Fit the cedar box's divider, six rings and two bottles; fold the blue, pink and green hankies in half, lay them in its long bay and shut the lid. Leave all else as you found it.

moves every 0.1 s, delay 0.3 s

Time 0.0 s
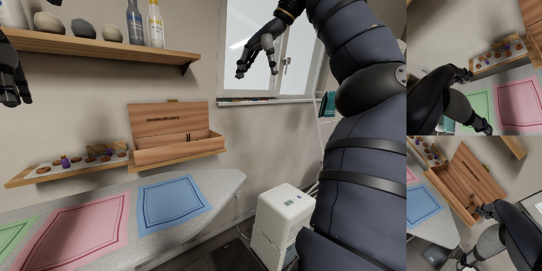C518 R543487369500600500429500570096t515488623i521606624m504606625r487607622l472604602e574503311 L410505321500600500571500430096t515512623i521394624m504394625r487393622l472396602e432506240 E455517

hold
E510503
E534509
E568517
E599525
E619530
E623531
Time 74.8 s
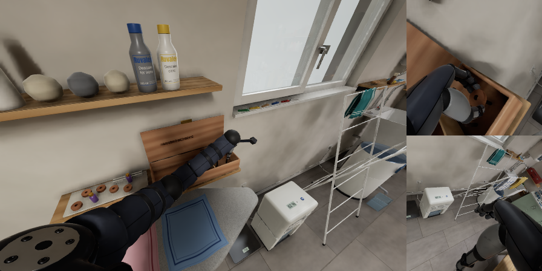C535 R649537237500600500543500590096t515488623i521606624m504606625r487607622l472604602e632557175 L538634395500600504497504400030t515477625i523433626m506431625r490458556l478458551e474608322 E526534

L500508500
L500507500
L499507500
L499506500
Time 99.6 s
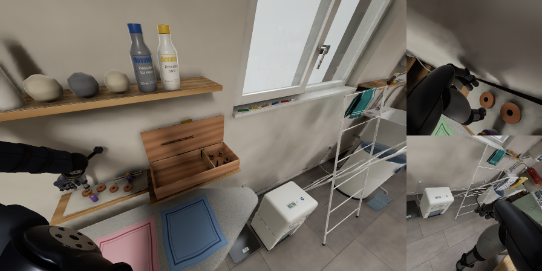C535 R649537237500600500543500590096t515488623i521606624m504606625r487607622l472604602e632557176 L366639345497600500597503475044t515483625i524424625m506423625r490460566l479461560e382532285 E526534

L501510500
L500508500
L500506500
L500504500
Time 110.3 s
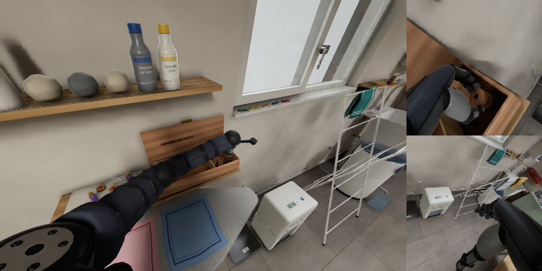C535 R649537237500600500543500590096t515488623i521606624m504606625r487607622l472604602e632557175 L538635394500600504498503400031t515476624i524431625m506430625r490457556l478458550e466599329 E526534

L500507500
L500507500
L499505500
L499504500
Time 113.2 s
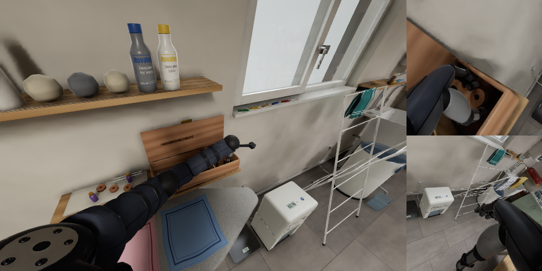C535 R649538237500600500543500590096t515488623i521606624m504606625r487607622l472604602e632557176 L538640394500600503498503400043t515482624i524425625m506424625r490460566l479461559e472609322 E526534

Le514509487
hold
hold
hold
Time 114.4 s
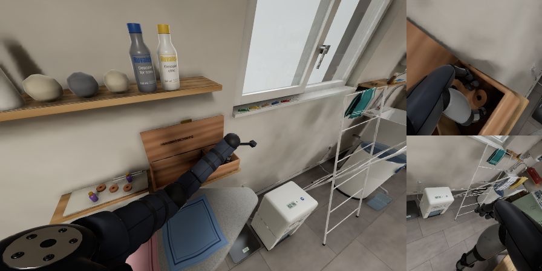C535 R649538237500600500543500590096t515488623i521606624m504606625r487607622l472604602e632557176 L537635394500600504498504400045t515483624i524423625m506423625r490460566l479461559e477612318 E526534

L468483488504498500500
L461489486504495500500
L456496484504493501500
L454500483504492501500
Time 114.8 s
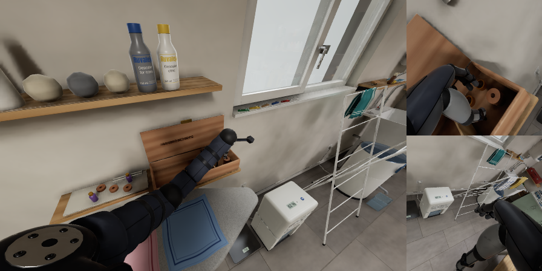C535 R649537237500600500543500590096t515488623i521606624m504606625r487607622l472604602e632557175 L529626391500600510498510400045t515483624i524423625m506423625r490460566l479461559e469616316 E526534

L453501482503491501500
L452501482503491501500
L452501482503491501500
L452501482503491501500
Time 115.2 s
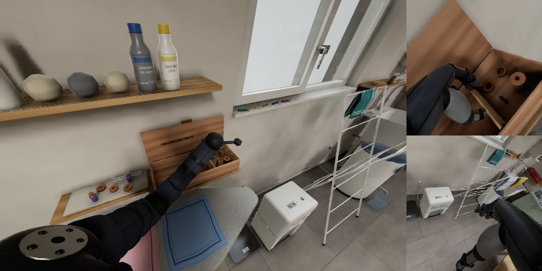C535 R649537237500600500543500590096t515488623i521606624m504606625r487607622l472604602e632557175 L510624385498599516509516402045t515483624i524423625m506423625r490460566l479461559e456623310 E526534

L452501482503491502500e464506482
L453501482503491502500
L453501482503491501500
L453500482503491501500
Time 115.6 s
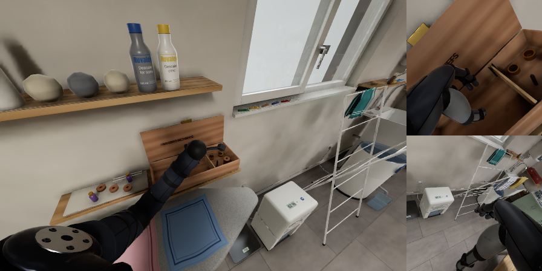C535 R649537237500600500543500590096t515488623i521606624m504606625r487607622l472604602e632557175 L489625377495598521521521405045t515483624i524423625m506423625r490460566l479461559e440628303 E526534

L453500483504491501500
L453500483503491501500
L453501483503491501500e468497474
L452501485501489500500e472496476
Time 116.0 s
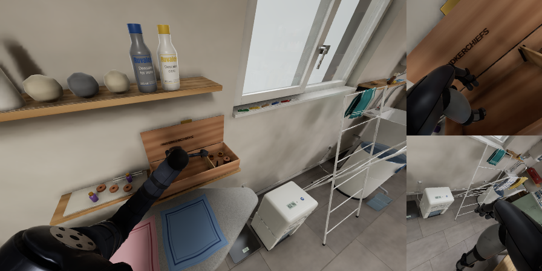C535 R649538237500600500543500590096t515488623i521606624m504606625r487607622l472604602e632557176 L471625370491597524532526409045t515483624i524423625m506423625r490460566l479461559e429629295 E526534

L451501488499486499500e480496479
L451501490498485499500
L452502492497484498500
L452503492497484498500
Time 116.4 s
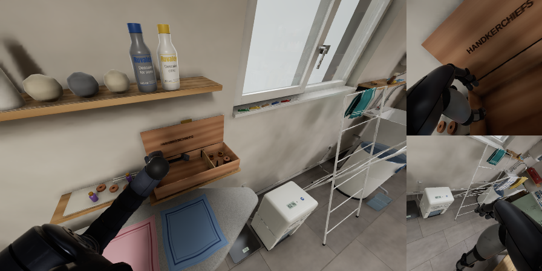C535 R649537237500600500543500590096t515488623i521606624m504606625r487607622l472604602e632557176 L447625362487596526547529417045t515483624i524423625m506423625r490460566l479461559e414628281 E526534

L452503491497484498500
L453502491498485498500
L454501492498485498500e492497491
L456501492497486498500e492496494
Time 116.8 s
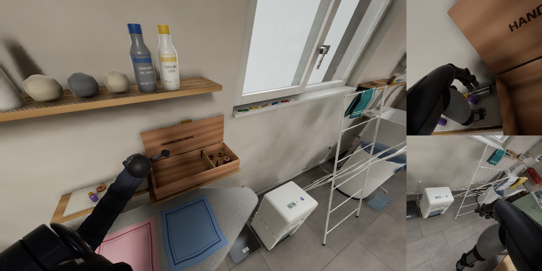C535 R649538237500600500543500590096t515488623i521606624m504606625r487607622l472604602e632557176 L426626358485597519566524429045t515483624i524423625m506423625r490460566l479461559e410628274 E526534

L458501493498486498500e494497495
L460502493498487498500
L462502493498488499500
L465502494498488499500
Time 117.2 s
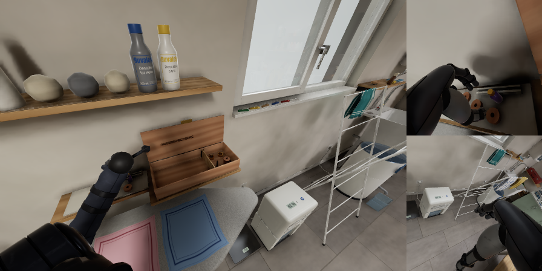C535 R649538237500600500543500590096t515488623i521606624m504606625r487607622l472604602e632557176 L406626354485598512581519444045t515483624i524423625m506423625r490460566l479461559e407627270 E526534

L467502494498489498500
L472504496498490497500
L478506499498491497500
L485509501498491496500
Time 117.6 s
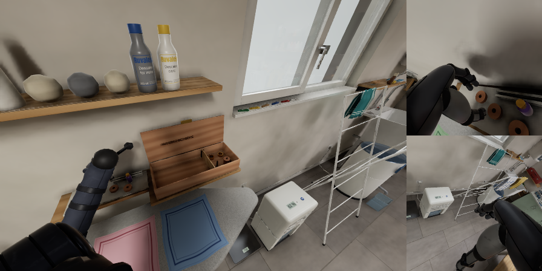C535 R649538237500600500543500590096t515488623i521606624m504606625r487607622l472604602e632557176 L392627351486599507589516458045t515483624i524423625m506423625r490460566l479461559e407626270 E526534

L489511502499492496500
L492513502499494496500
L494514501499495497500
L496515500499497498500e501501498
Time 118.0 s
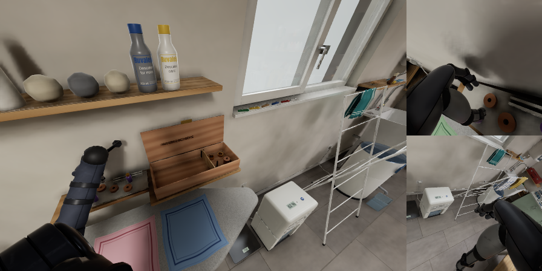C535 R649538237500600500543500590096t515488623i521606624m504606625r487607622l472604602e632557176 L382630350491600503595509471045t515483624i524423625m506423625r490460566l479461559e407626272 E526534

L498515500500498499500
L499515500
L500515500500500500500
L500514500
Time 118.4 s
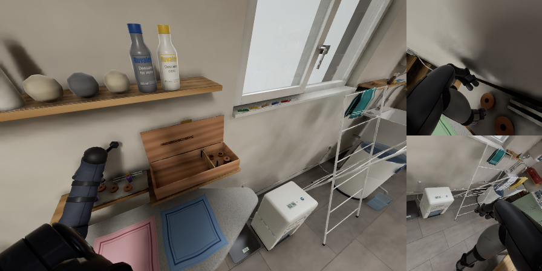C535 R649538237500600500543500590096t515488623i521606624m504606625r487607622l472604602e632557176 L379637351496600501597504478045t515483624i524423625m506423625r490460566l479461559e408627273 E526534

L500513500
L500510500
L500507500
L500506500
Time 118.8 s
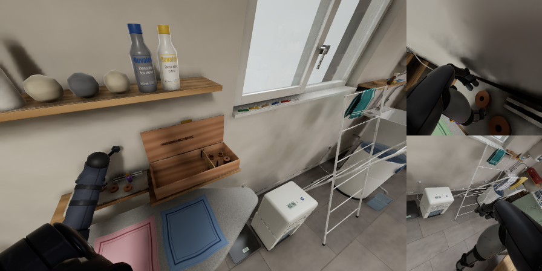C535 R649538237500600500543500590096t515488623i521606624m504606625r487607622l472604602e632557176 L379643351496600501598504478045t515483624i524423625m506423625r490460566l479461559e410628271 E526534

L500505500
hold
hold
hold
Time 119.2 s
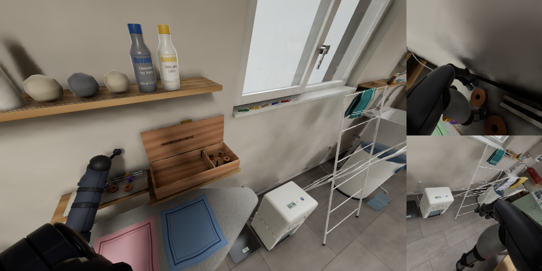C535 R649538237500600500543500590096t515488623i521606624m504606625r487607622l472604602e632557176 L379647351496600501598504478045t515483624i524423625m506423625r490460566l479461559e411629270 E526534

Lt500491500i500508500m500509500
Lt500488500i500512500m500512500
Lt500497500i500501500m500501500
Lt501493498i499501499m500501498r500500499l500499499
Lt501488497i499504499m500503498r500500497l501500497
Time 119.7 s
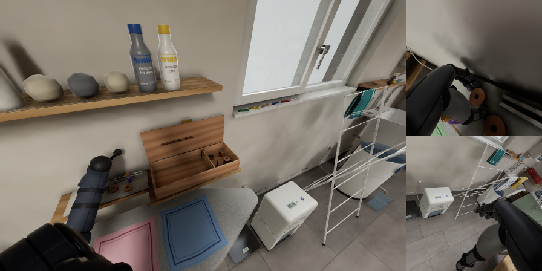C535 R649538237500600500543500590096t515488623i521606624m504606625r487607622l472604602e632557176 L379647351496600501598504478033t515477625i524429626m506430626r490460566l479461559e411629270 E526534

Lt501487497i499507499m500506498l501500497
Li499508498m500506498r500500497l501500497
Lt501488497i499509498m500507498r500500497l500500497
Lt501487497r500500497
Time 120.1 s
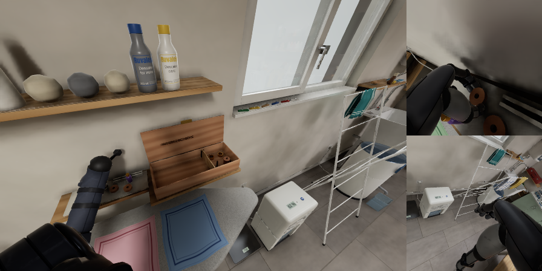C535 R649538237500600500543500590096t515488623i521606624m504606625r487607622l472604602e632557176 L379647351496600501598504478031t515475624i524428625m506429625r490460564l479461557e411629270 E526534

Lr500500497l500500498
hold
L500498500i499507499r500499498l500499498
L500493500
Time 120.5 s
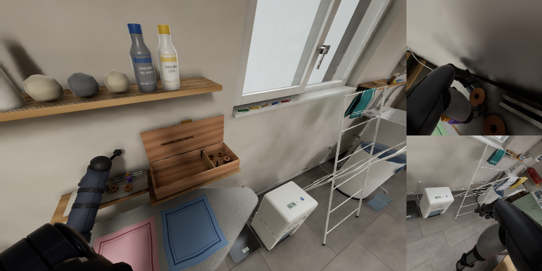C535 R649538237500600500543500590096t515488623i521606624m504606625r487607622l472604602e632557176 L379647351496600501598504478031t515475624i524429625m506431625r491460559l479461554e411629270 E526534

L500488500
L500484500r499499498l500499499
L500480500
L501477500500501501500e491493506
L504477499500503502500i499508498r500498499l500499499
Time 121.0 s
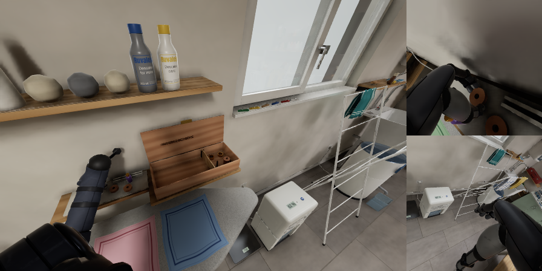C535 R649538237500600500543500590096t515488623i521606624m504606625r487607622l472604602e632557176 L379644351496600501598504479031t515475624i524429625m506431625r491459558l479460552e411629271 E526534

L507478498501506504500
L513481498502509505500
L520483499502512506500
L528488501502514506500
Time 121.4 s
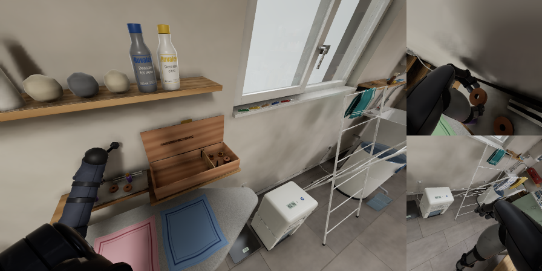C535 R649537237500600500543500590096t515488623i521606624m504606625r487607622l472604602e632557175 L380635351495600501597505476031t515475624i524429625m506431625r490458556l478459551e407626273 E526534

L537494505503515504500
L544497508503515503500e502502498
L546498508502515502500
L546498508502516502500
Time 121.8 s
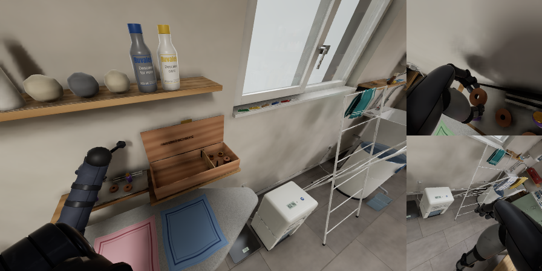C535 R649537237500600500543500590096t515488623i521606624m504606625r487607622l472604602e632557176 L388628351487599506591515461030t515475624i524430625m506431625r490457556l478458550e406626270 E526534

L547499509502516502500
L546499509502516502500
L546498508503516502500e503500508
L546498508503516502500e503499510
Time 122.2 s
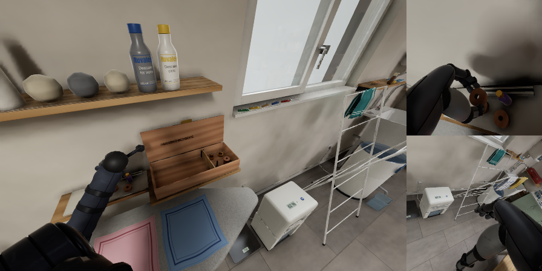C535 R649537237500600500543500590096t515488623i521606624m504606625r487607622l472604602e632557175 L410626355484598514577521439030t515475624i524430625m506431625r490457556l478458550e408627271 E526534

L546499508502516502500e505500512
L545498508502516501500e507501513
L545498509503516501500m500505499e508501514
L545498510502515501500
